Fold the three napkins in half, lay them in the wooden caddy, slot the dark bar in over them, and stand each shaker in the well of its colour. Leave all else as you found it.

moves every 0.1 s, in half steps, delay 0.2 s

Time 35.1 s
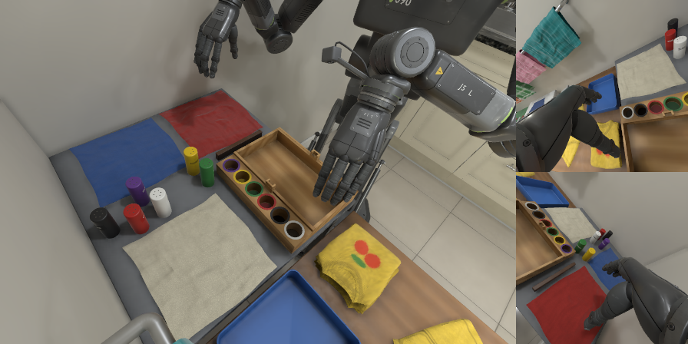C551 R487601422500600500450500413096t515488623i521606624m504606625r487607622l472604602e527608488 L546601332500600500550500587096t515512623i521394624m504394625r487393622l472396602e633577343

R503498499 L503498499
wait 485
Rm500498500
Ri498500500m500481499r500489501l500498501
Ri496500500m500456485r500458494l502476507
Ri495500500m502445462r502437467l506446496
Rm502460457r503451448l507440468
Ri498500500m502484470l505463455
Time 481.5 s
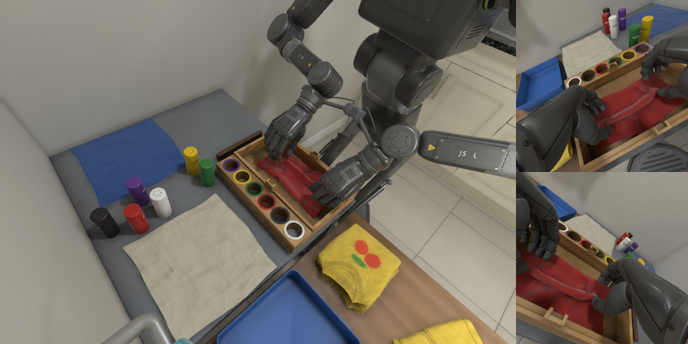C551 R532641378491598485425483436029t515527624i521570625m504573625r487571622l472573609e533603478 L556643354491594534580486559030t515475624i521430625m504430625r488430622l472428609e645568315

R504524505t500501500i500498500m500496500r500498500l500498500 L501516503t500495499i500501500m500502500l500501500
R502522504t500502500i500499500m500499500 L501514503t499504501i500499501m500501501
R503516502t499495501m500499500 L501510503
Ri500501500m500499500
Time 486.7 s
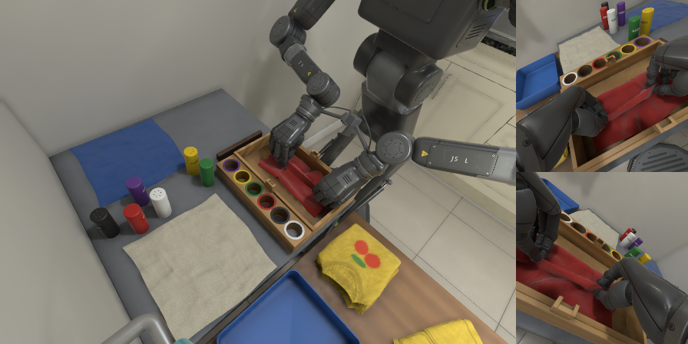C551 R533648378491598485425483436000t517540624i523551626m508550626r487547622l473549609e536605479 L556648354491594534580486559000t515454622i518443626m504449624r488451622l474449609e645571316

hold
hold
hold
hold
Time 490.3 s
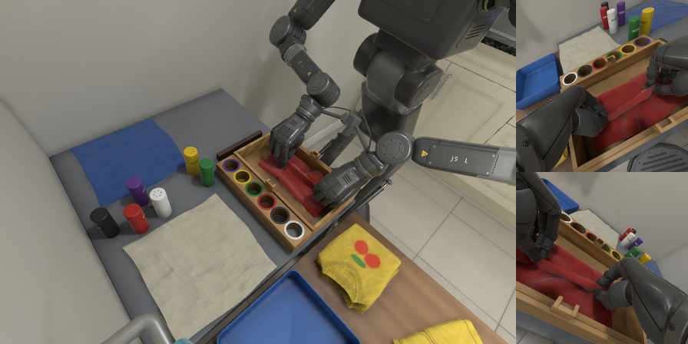C551 R533648378491598485425483436000t517540624i523551626m508550626r487547622l473549609e536605479 L556648354491594534580486559000t515454622i518443626m504449624r488452622l474449609e645571316

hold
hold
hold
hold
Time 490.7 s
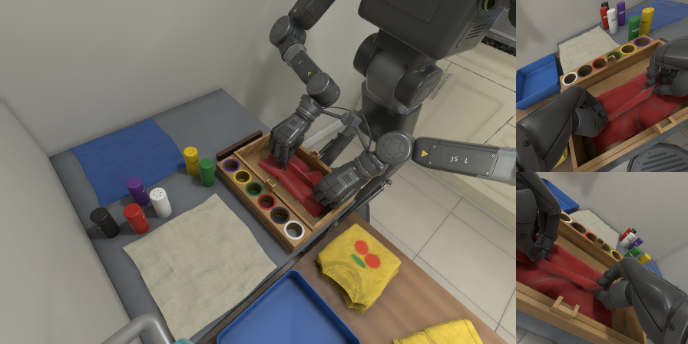C551 R533648378491598485425483436000t517540624i523551626m508550626r487547622l473549609e536605479 L556648354491594534580486559000t515454622i518443626m504449624r488452622l474449609e645571316

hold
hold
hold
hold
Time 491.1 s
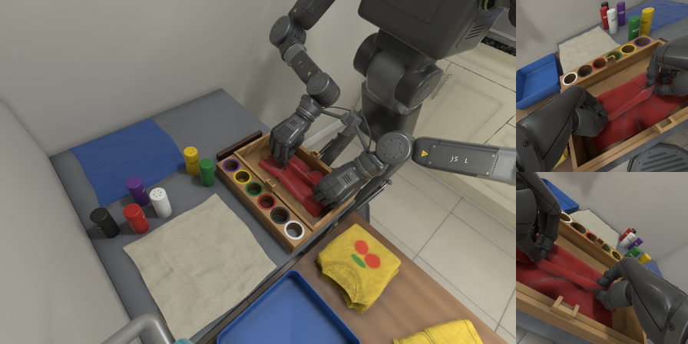C551 R533648378491598485425483436000t517540624i523551626m508550626r487547622l473549609e536605479 L556648354491594534580486559000t515454622i518443626m504449624r488452622l474449609e645571316

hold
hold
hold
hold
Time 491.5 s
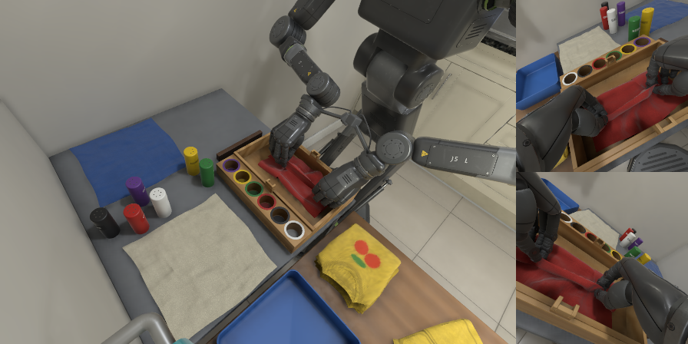C551 R533648378491598485425483436000t517540624i523551626m508550626r487547622l473549609e536605479 L556648354491594534580486559000t515454622i518443626m504449624r488452622l474449609e645571316

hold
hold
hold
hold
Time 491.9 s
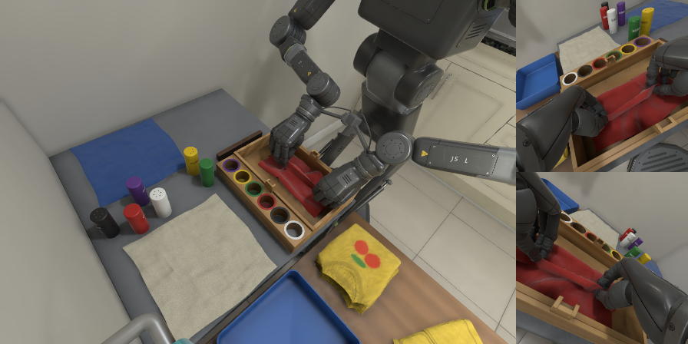C551 R533648378491598485425483436000t517540624i523551626m508550626r487547622l473549609e536605479 L556648354491594534580486559000t515454622i518443626m504449624r488452622l474449609e645571316

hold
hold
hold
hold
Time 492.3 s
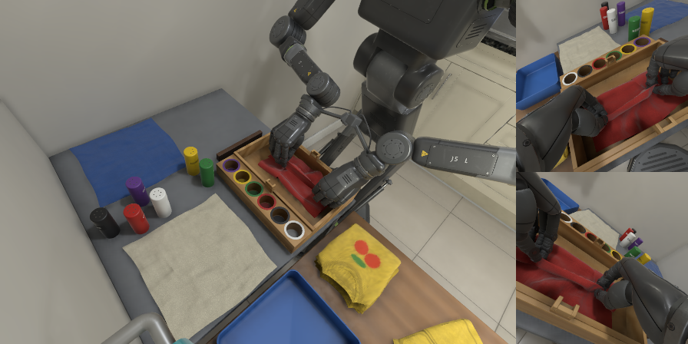C551 R533648378491598485425483436000t517540624i523551626m508550626r487547622l473549609e536605479 L556648354491594534580486559000t515454622i518443626m504449624r488452622l474449609e645571316

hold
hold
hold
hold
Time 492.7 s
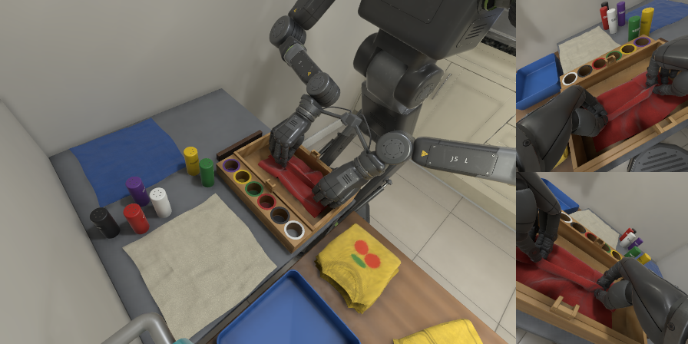C551 R533648378491598485425483436000t517540624i523551626m508550626r487547622l473549609e536605479 L556648354491594534580486559000t515454622i518443626m504449624r488452622l474449609e645571316

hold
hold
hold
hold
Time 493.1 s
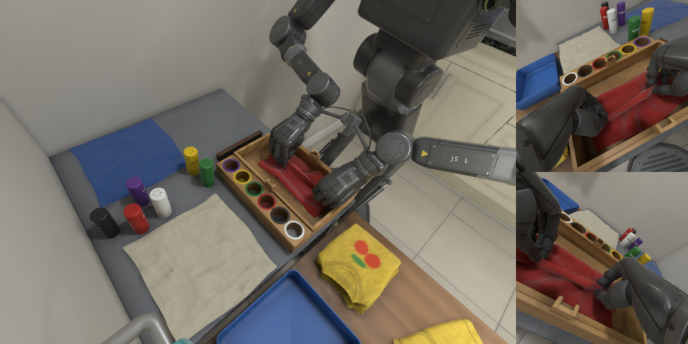C551 R533648378491598485425483436000t517540624i523551626m508550626r487547622l473549609e536605479 L556648354491594534580486559000t515454622i518443626m504449624r488452622l474449609e645571316

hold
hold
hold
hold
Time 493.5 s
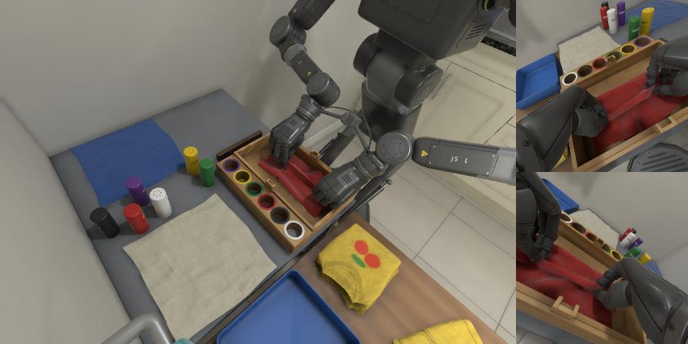C551 R533648378491598485425483436000t517540624i523551626m508550626r487547622l473549609e536605479 L556648354491594534580486559000t515454622i518443626m504449624r488452622l474449609e645571316

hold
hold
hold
R499492502 L500492500
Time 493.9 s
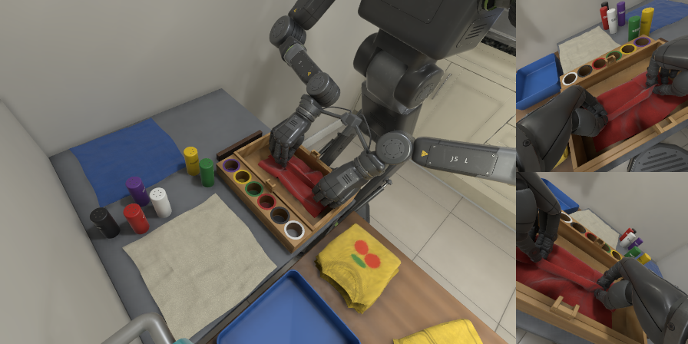C551 R533648378491598485425483436000t517540624i523551626m508550626r487547622l473549609e536605479 L556648354491594534580486559000t515454622i518443626m504449624r488452622l474449609e645571316

R499484502 L500484500
R497476501 L498476499
R497474501 L497472501t503481491i502516493m501504498
R497470501 L496468500t501489496i502512496m500502500
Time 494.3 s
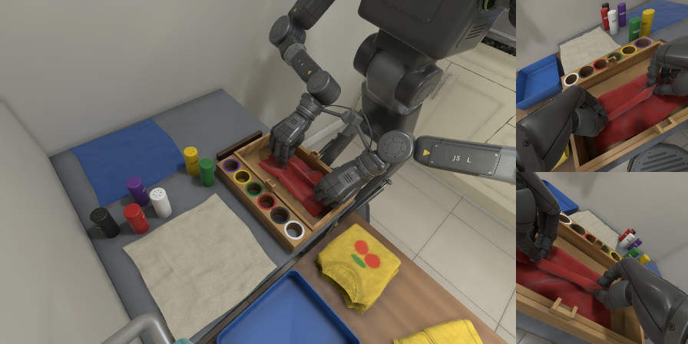C551 R533646378491598485425483436000t517540624i523551626m508550626r487547622l473549609e535605479 L556646354491594534580486559000t515454622i518443626m504449624r488452622l473449609e645570316

R496468502e487490494 L496466500t501491497i502510497m500501500
R496464502e485488493 L496464500m500502499
R496462500 L496460500i500511496l499501500
R496458500 L496458500
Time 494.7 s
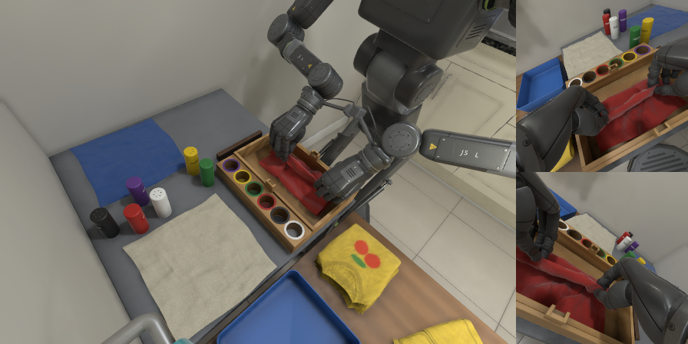C551 R532641378491598485425483436000t517540624i523551626m508550626r487547622l473549609e534603478 L556640353491594534580486559000t517455622i521443626m504449624r488452622l473449609e645567315

R496456500 L496456500
R496454500 L496454500
R494450498 L494450498
R494446498 L494446498
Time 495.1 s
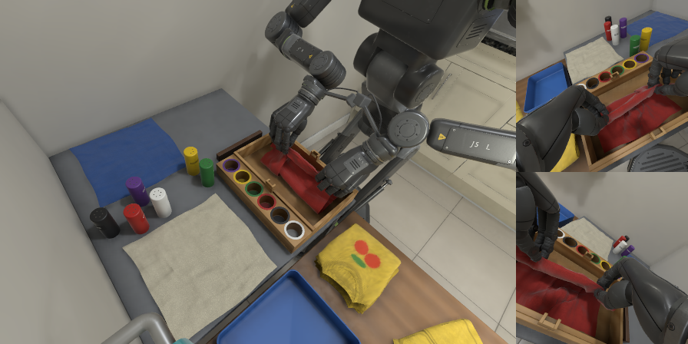C551 R531633378491598485425483436000t517540624i523551626m508550626r487547622l473549609e531601477 L555632353491594534580486559000t517455622i522443626m504449624r488452622l472450609e646564314

R494446498e483482482 L494444498
R494442498e481478481 L494442498
R494440498e482480479 L494440498
R493436500e485480479 L493436500
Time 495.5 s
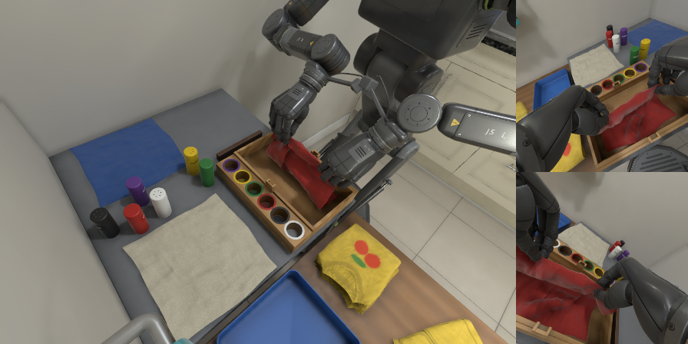C551 R530622377491598485425483436000t517540624i523551626m508550626r487547622l473549609e529599474 L554622352491594534580486559000t517455622i522443626m504449624r488452622l472450609e646560313

R490438501e483480478 L493436500
R490438501e483478478 L490438501e493472493
R489440498e483476478 L488440500
R487442499 L487440499
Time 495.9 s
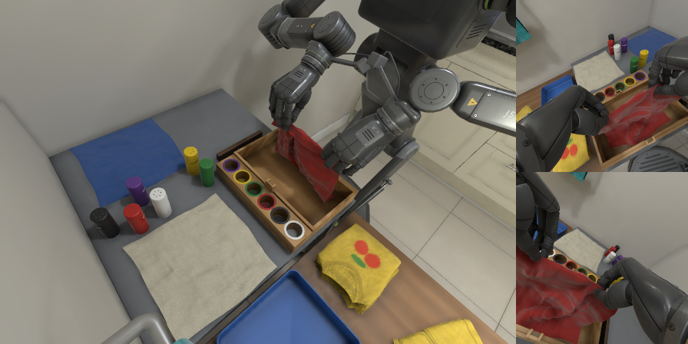C551 R528610376491598485425483436000t517540624i523551626m508550626r487547622l473549609e525595470 L552610351491594534580486559000t517455622i522443626m504449624r488452622l472450609e646556311

R484442499 L485444502
R476442504 L475444505
R467442510 L467442510
R456444517 L457442515
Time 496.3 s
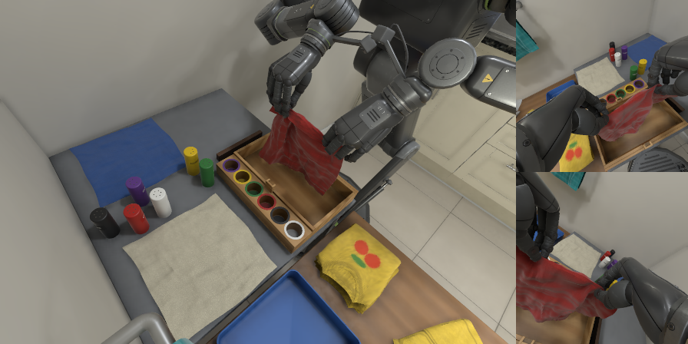C551 R526599376491598485425483436000t517540624i523551626m508550626r487547622l473549609e522590466 L549598351491594534580486559000t517455622i522443626m504449624r488452622l472450609e643551310

R450448523 L451448521
R446456525 L448454526
R448466526 L448464526
R451478525 L451476525
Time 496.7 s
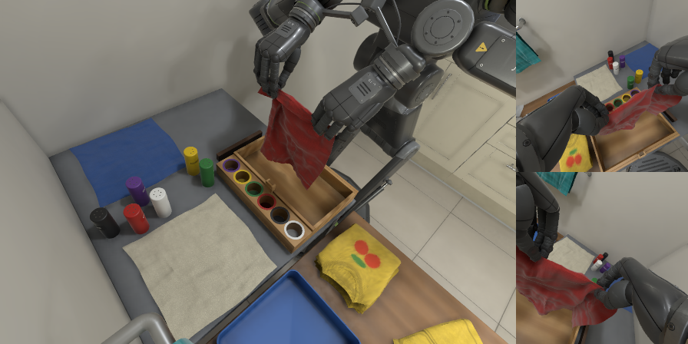C551 R517588379491598485425483436000t517540624i523551626m508550626r487547622l473549609e518585467 L540588354491594534580486559000t517455622i522443626m504449624r488452622l472450609e633550310

R452486526 L452486526
R455492526 L454492528
R454494528e486488536 L454496528
R454496528 L454496528
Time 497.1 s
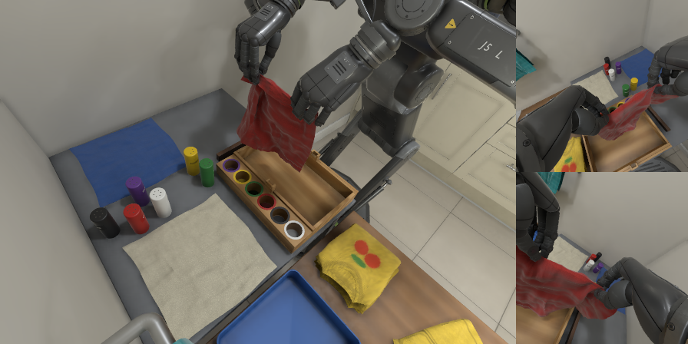C551 R506585383491598485425483436000t517540624i523551626m508550626r487547622l473549609e514582472 L530584359492594534580486559000t517455622i522443626m504449624r488452622l472450609e620549312

R454496528 L454496528
R454496528 L454496528e447496520
R456496529 L456496529e448496522
R501498503 L504498500e503502499
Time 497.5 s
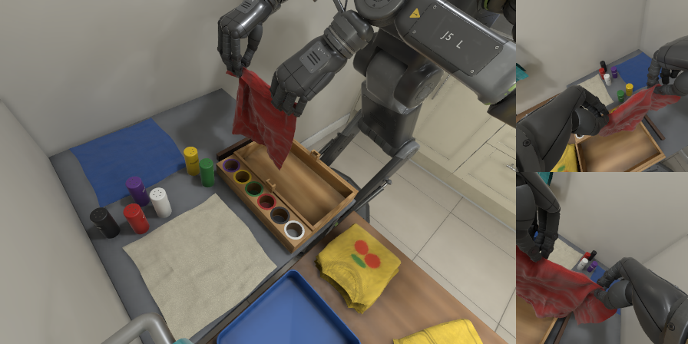C551 R497584388491598485425483436000t517540624i523551626m508550626r487547622l473549609e512580479 L521583364492594534580486559000t517455622i522443626m504449624r488452622l472450609e609550315

hold
hold
hold
R501498503
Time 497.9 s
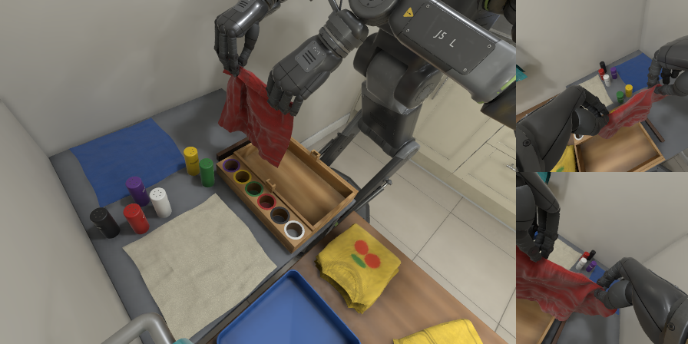C551 R497584388491598485425483436000t517540624i523551626m508550626r487547622l473549609e511580480 L520583364491594534580486559000t517455622i522443626m504449624r488452622l472450609e607550316

hold
hold
hold
hold
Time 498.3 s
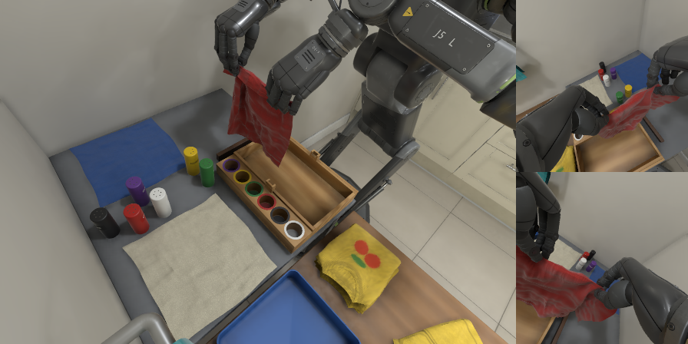C551 R497584388491598485425483436000t517540624i523551626m508550626r487547622l473549609e511580480 L520583364491594534580486559000t517455622i522443626m504449624r488452622l472450609e607550316

hold
hold
hold
hold
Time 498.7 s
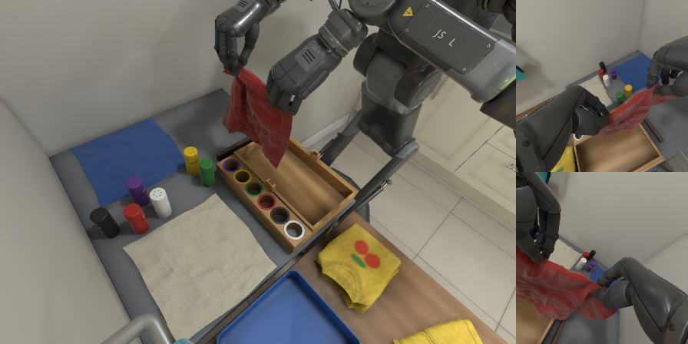C551 R497584388491598485425483436000t517540624i523551626m508550626r487547622l473549609e511580480 L520583364491594534580486559000t517455622i522443626m504449624r488452622l472450609e607550316

hold
hold
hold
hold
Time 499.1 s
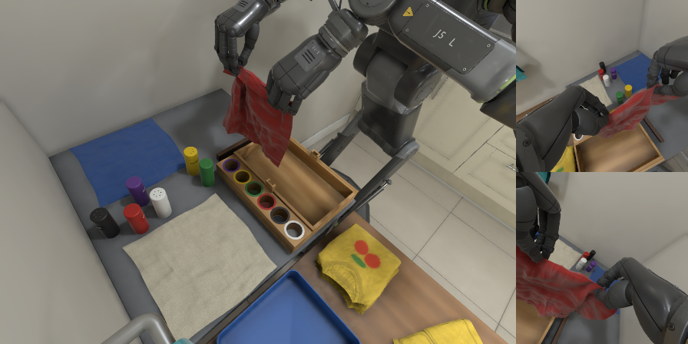C551 R497584388491598485425483436000t517540624i523551626m508550626r487547622l473549609e511580480 L520583364491594534580486559000t517455622i522443626m504449624r488452622l472450609e607550316

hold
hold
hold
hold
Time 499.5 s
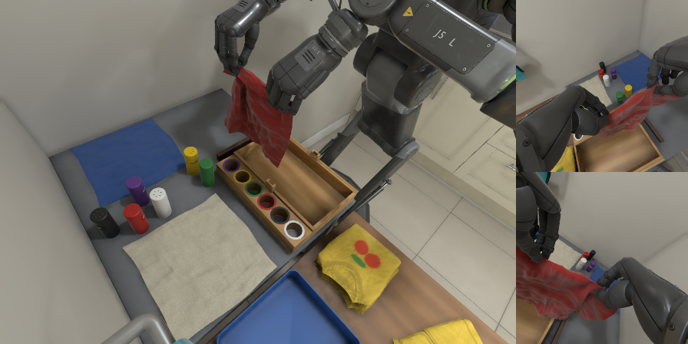C551 R497584388491598485425483436000t517540624i523551626m508550626r487547622l473549609e511580480 L520583364491594534580486559000t517455622i522443626m504449624r488452622l472450609e607550316

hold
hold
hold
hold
